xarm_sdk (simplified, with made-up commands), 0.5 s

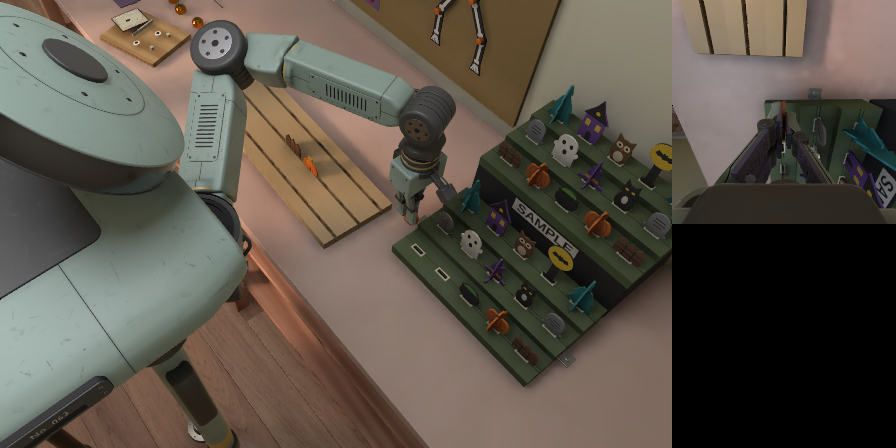R 603 -83 904, 0 0 -100, 100 -7 0, 2. Base. Camera 73 -475 1800, 37 42 -83, 75 -66 1
arm.set_servo_cartesian([603.0, -82.7, 904.1, 179.9, -0.1, 86.0])
arm.set_gripper_position(16)
base.move(0.0, 0.0, 0.0)

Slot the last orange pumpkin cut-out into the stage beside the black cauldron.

arm.set_servo_cartesian([593.2, -187.1, 882.6, 179.9, -0.1, 86.5])
arm.set_gripper_position(3)
base.move(0.1, 0.0, 0.0)
